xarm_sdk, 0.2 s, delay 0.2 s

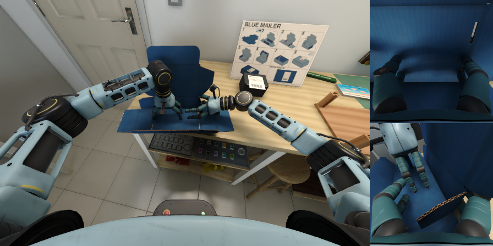R 540 -35 845, 21 91 -35, 95 -28 -14, 97, tips 19 -56 131, 19 57 131, -19 56 131, -19 -56 131. L 518 82 815, 5 0 -100, 1 100 0, 112, tips 19 64 131, 19 -64 131, -19 -64 131, -19 64 131. Base. Head 0 53. Camera 126 -1 1266, 60 0 -80, 0 -100 0
right.set_servo_cartesian([540.5, -35.0, 845.0, -158.1, -67.8, 53.3])
right.set_gripper_position(736)
right.move_thumb(18.5, -55.6, 131.0)
right.move_index(18.6, 57.3, 131.1)
right.move_middle(-18.6, 56.1, 131.0)
right.move_ring(-18.6, -55.7, 131.2)
left.set_servo_cartesian([518.1, 82.4, 815.3, -179.9, 2.7, 179.7])
left.set_gripper_position(850)
left.move_thumb(18.7, 64.0, 130.8)
left.move_index(18.6, -64.0, 131.1)
left.move_middle(-18.6, -64.0, 130.6)
left.move_ring(-18.6, 63.8, 130.9)
base.move(0.0, 0.0, 0.0)
head.move(0.0, 52.9)

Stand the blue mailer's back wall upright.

right.set_servo_cartesian([533.9, -31.3, 833.7, -185.0, -68.7, 75.8])
right.set_gripper_position(717)
right.move_thumb(18.5, -56.2, 130.8)
right.move_index(18.6, 54.3, 132.1)
right.move_middle(-18.6, 56.4, 131.0)
right.move_ring(-18.6, -56.2, 130.9)
left.set_servo_cartesian([517.7, 82.8, 806.9, -180.0, 3.0, 179.4])
left.set_gripper_position(737)
left.move_thumb(19.3, 56.1, 133.1)
left.move_index(18.6, -51.6, 134.0)
left.move_middle(-18.6, -64.0, 131.0)
left.move_ring(-18.6, 63.6, 130.9)
base.move(0.0, 0.1, 0.0)
